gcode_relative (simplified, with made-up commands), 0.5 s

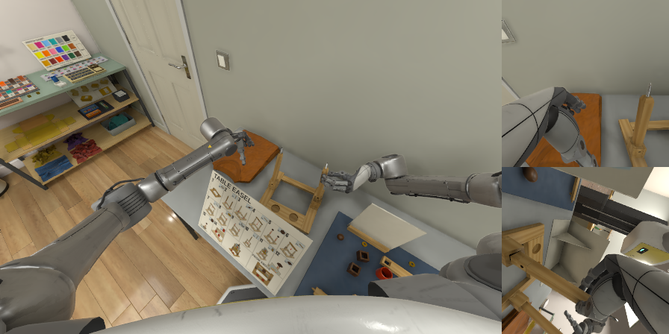R 512 -346 228, 54 80 -27, -83 56 1, 15, tips 16 33 135, 25 64 136, 7 64 135, -12 64 132. L 692 -56 214, -19 -37 -91, -95 30 8, 104, tips 9 10 133, 25 -112 135, 6 -113 135, -11 -113 131. Base. Camera 131 -10 824, 62 -6 -79, -11 -99 0

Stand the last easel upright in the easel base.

T1 G91 G1 X3.6 Y-28.0 Z-13.7 A9.7 B1.9 C-0.8 S0.1
T1 M100 (thumb) -1.0 0.0 -0.8
